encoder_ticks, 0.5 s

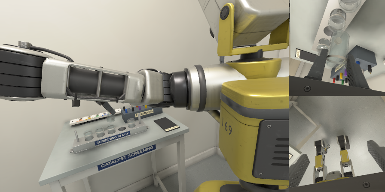R joints 136 33 -105 97 -51 97 -119, 383 -126 279, 0 0 -100, 0 -100 0, 110. L joints 65 137 -70 118 -47 71 112, 205 469 134, 33 -33 -88, 71 70 0, 35. Torso joints 350. Base. Camera -318 195 346, 94 19 -27, 17 -98 -11
3598,2422,856,3149,1470,3156,699,110,2788,3608,1248,3396,1512,2856,3326,35,350,0,0,2048

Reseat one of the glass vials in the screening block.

3598,2423,856,3149,1470,3157,698,110,2622,3522,1389,3234,1354,2979,3308,27,350,0,0,2048
